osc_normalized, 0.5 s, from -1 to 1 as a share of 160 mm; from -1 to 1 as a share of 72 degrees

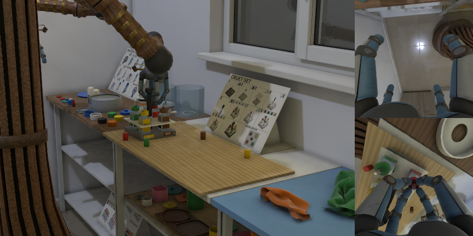R 551 89 151, 0 0 -100, 96 -28 0, 23, tips 0 -21 179, 22 0 178, 0 22 179, -22 0 179. L 110 655 309, 0 0 -100, 66 -75 0, 195, tips 0 110 179, 110 0 179, 0 -110 179, -110 0 179. Base. Camera -548 -2062 698, 48 84 -25, 87 -49 0

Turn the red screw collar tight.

[0.003, -0.001, 0.037, -0.003, -0.001, 0.407, 0.75, 0.000, 0.000, 0.000, 0.000, 0.000, 0.000, 0.000, 0.000, 0.000, 0.000, 0.000, 0.000, 0.002, 0.000, 0.000, 0.000, 0.000, 0.000, -1.00, 0.000, 0.000, 0.000, 0.000, 0.000, 0.000, 0.000, 0.000, 0.000, 0.000, 0.000, 0.000, 0.000, 0.000, 0.000]
